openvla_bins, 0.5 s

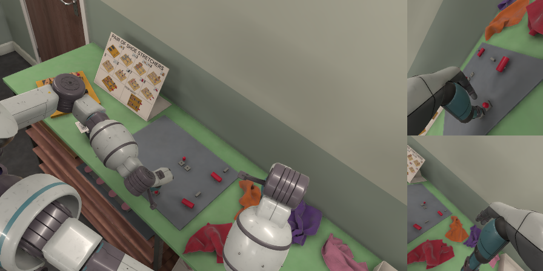R 192 179 1015, -13 66 74, 46 -62 63, 119, tips 21 -14 152, 30 130 154, 6 130 155. L -197 210 1446, -32 39 86, -74 46 -49, 9, tips 22 -37 153, 23 -79 155, 9 -54 93. Base. Camera 1303, 13 -66 -74

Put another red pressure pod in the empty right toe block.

128 128 128 128 128 128 255 128 128 128 128 128 128 128 128 128 128 131 130 128 128 128 20 128 128 128 128 128 128 128 128 128 128 128 128
